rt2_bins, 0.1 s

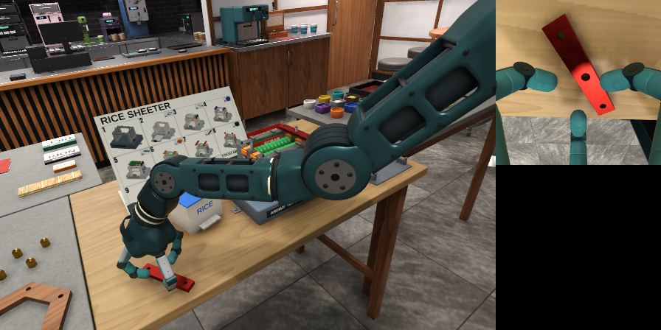R 616 165 824, 0 -1 -100, -83 -56 1, 47, tips 0 -32 137, 28 16 136, -28 16 136. Base. Camera 224 445 1311, 44 -75 -48, -88 -47 -7

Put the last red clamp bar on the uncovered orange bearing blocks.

0 128 127 122 130 128 126 174 128 128 128 128 128 128 128 128 128 128 128 128
